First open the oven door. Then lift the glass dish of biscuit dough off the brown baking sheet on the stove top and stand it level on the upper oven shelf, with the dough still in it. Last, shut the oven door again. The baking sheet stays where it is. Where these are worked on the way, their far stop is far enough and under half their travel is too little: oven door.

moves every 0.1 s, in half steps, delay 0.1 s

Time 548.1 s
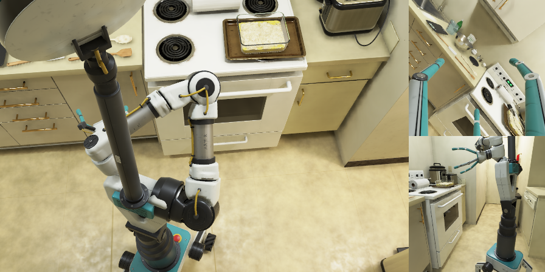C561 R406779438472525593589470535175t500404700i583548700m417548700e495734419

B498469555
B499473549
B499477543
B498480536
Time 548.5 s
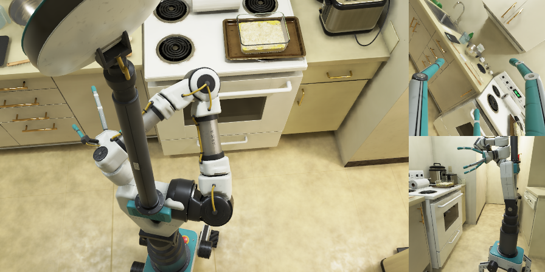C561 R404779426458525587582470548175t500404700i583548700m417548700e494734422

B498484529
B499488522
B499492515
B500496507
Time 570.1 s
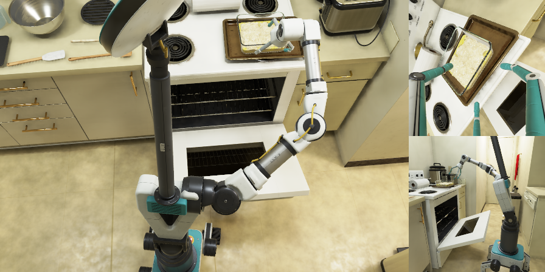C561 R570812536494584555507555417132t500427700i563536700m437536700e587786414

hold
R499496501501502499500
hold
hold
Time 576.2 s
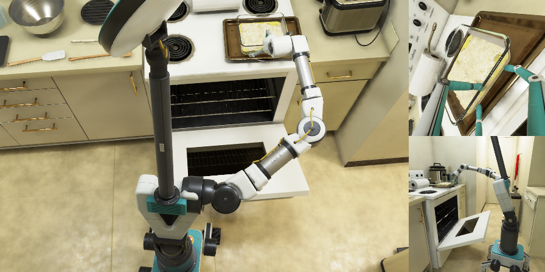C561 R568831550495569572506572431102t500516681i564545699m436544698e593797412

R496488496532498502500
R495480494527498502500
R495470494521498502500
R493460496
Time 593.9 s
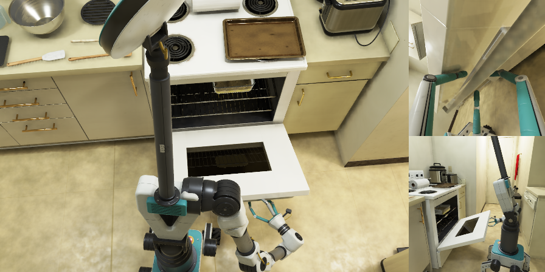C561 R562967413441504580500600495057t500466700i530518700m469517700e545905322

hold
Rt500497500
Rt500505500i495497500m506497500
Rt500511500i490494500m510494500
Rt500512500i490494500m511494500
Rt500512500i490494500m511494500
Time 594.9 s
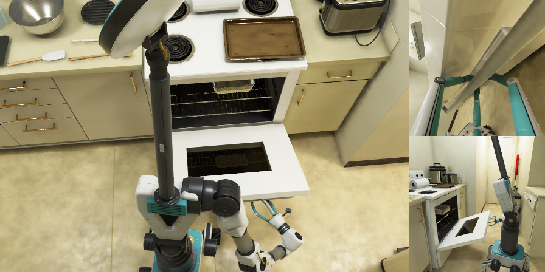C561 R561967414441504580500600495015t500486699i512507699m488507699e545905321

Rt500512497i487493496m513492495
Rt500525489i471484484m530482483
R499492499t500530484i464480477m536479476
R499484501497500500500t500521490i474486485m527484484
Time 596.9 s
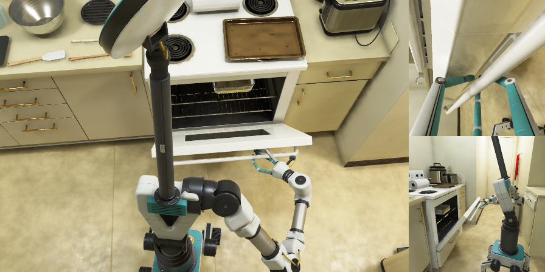C561 R559911451441540570504588453012t500488700i510506700m490508699e576880314

R488410621473502498500
R486416626475502499500
R489426614476502498500m497491500
R491442593480502499500
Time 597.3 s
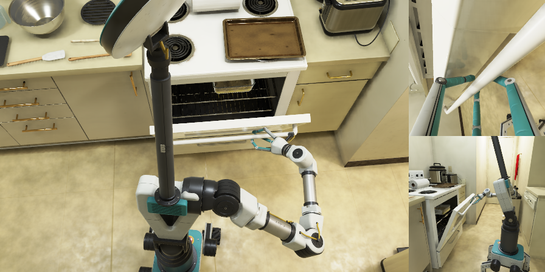C561 R557898470441551563505580441010t500488700i510506700m490505699e597865334

R495458571484502498500e551406592
R495468556489502500500m497494500e536420576
R498472551490502498500m497496500e523442571
R500472552490502498500e509484568
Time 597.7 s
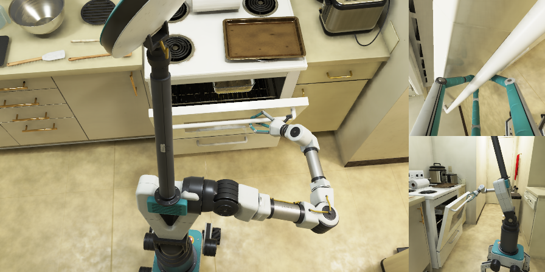C561 R555891484442557558506574433010t500488700i510506700m490503700e607849352

R498472557489502500500m498496499e496524575
R495472559489502500500m499496499e485556583
R494472563489500500500e476568591
R492472568487500498500m501495499e470564600
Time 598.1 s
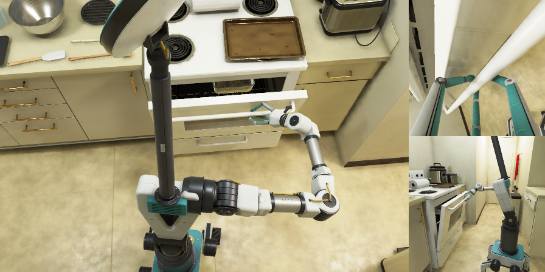C561 R555888492442561554506570428012t500488700i510506700m487505700e607848364

R491472572487500498500m502495498e468550609
R492474573487500498500
R492478571487502498500m503494498
R495480568487502498500
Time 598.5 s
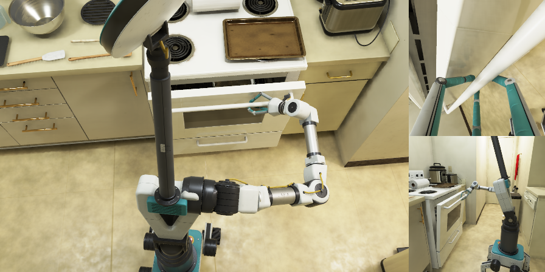C561 R554885505442565549506564423012t500488700i510506700m488506700e601858384

R494482563487502498500
R493484556490500498500m502496499
R492490544493500498500m501500500
R494490525t500506498m500503501
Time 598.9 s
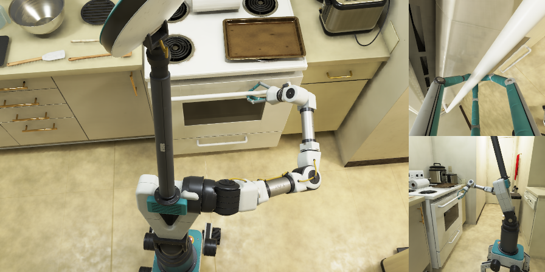C561 R553883514443568545506559419012t500484701i510506700m490501698e598858395

Rm499501500
R498496507t500501500
Rt500499500m500495499
R497496500500500500500
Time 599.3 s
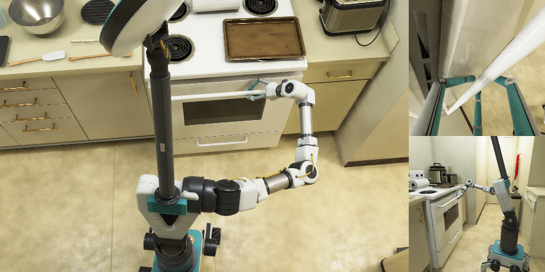C561 R553882518443569544507558419011t500490699i510506700m490510700e596857399

R497496500t500499500m501493499
Rm501492499
Rt500496500i503502500m497493499
R499494493t500491500i508505500m491496499
R503492486t500486500i512507500m485499499
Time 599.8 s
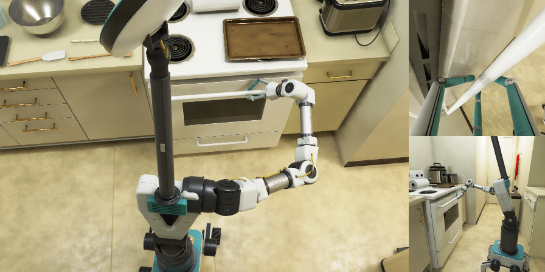C561 R553883518443569544507557418013t500487699i511506699m489510700e596857400

R503488483t500484500i514508500m478503499
R508484482t500484500i515509500m475507499
R516476479t500484500i515509500m475510498
R528464471t500484500i515509500m477512498
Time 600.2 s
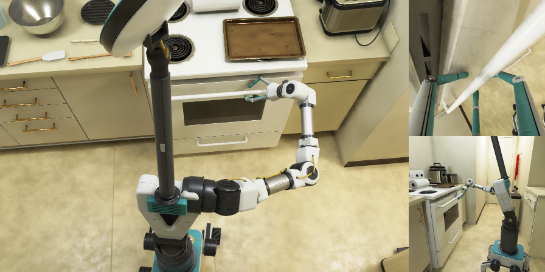C561 R554881516443569545507558419054t500467699i527516700m467514699e597857398

R544444456t500487500i512507500m493509501
R558426442m503504502
R569414427502502496500m507500502
R575410416503504494500m505499501
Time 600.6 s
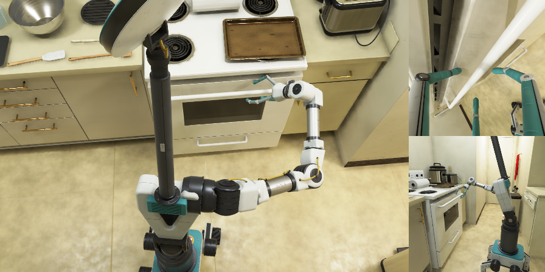C561 R560874510443569545506558419092t500450699i543525700m451526699e600853393

R574412406505506490500
R571416400505508490500m501500500
R564424404506508489500
R556432411506506492500
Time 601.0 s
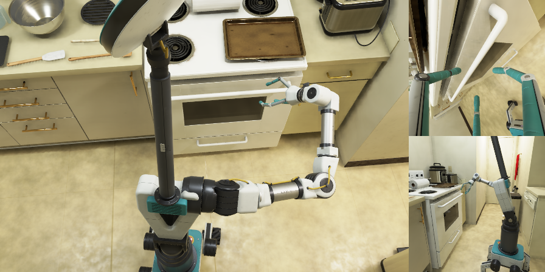C561 R573861497448570548506559420089t500449699i544526700m456525700e607842378

R543444429504504493500e516368397
R531458449503502494500
R518472469502502496500e499400446
hold
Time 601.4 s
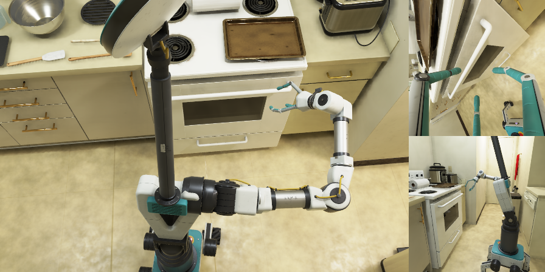C561 R582852485453571551507561421089t500449699i544526700m456526700e611822361

R502494493
hold
hold
hold
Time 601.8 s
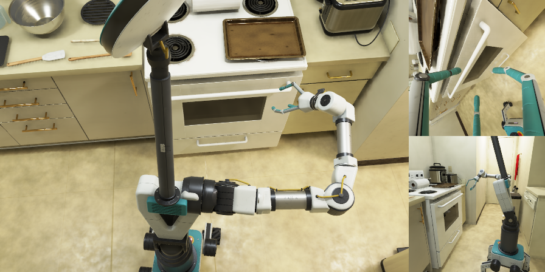C561 R583850483454572552506562421089t500449699i544526700m456525700e610814357

hold
hold
hold
R497498494
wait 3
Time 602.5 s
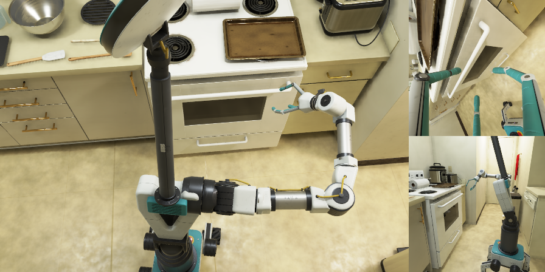C561 R583850483453572552507561421089t500449699i544526700m456526700e610813356

hold
hold
hold
hold
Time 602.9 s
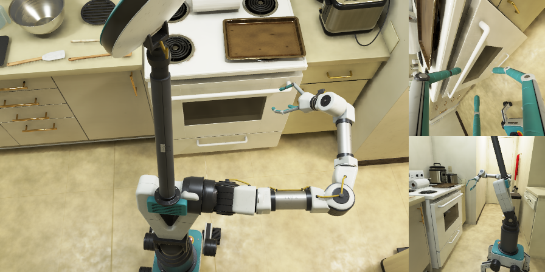C561 R583850483453572552506561421089t500449699i544526700m456525700e610813356

hold
hold
hold
hold
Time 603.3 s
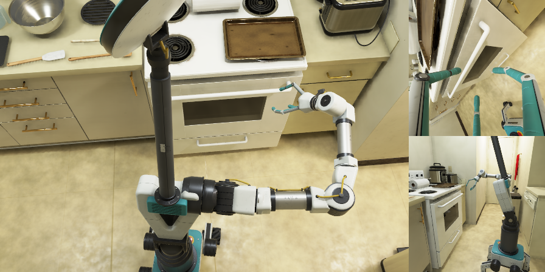C561 R583850483453572552506561421089t500449699i544526700m456525700e610813356

done
